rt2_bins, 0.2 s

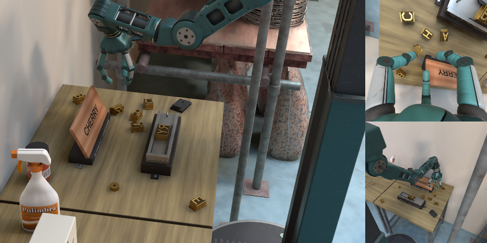R 534 -138 889, -14 11 -98, 18 98 8, 52, tips 0 -34 152, 30 17 153, -30 17 153. Camera 227 1406 1791, 5 -83 -56, -99 -11 6

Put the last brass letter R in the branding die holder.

0 128 128 113 128 128 128 166 128 128 128 128 128 128 128 128 128
